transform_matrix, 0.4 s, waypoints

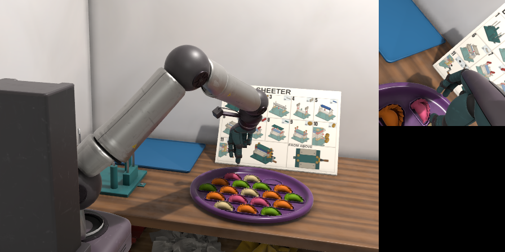R 577 -298 79, 0 0 -100, 94 34 0, 41, tips 15 19 125, 24 74 126, 6 74 126, -10 40 66, -22 39 59. Base. Camera -701 -413 547, 94 20 -28, 22 -98 3
matrix: -0.335 0.942 -0.003 0.577 0.942 0.335 0.002 -0.298 0.002 -0.002 -1.000 0.079; gripper: 0.041; thumb: 0.015 0.019 0.125; index: 0.024 0.074 0.126; middle: 0.006 0.074 0.126; ring: -0.010 0.040 0.066; little: -0.022 0.039 0.059
base: 0.000 0.000 0.000

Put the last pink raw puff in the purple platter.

matrix: -0.796 0.605 0.002 0.583 0.605 0.796 0.000 -0.206 -0.002 0.001 -1.000 0.082; little: -0.021 0.039 0.059
